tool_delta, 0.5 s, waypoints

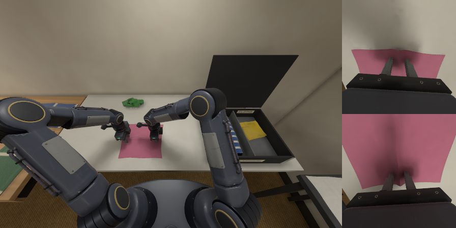R -93 672 372, 0 100 0, 0 0 100, 29. L -290 672 373, 0 100 0, 1 0 100, 33. Base. Head 0 49. Camera 686, 0 75 66, 100 0 0

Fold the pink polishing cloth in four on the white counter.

R500500502500501499499 L500500501500500500496 B500499500 E499500
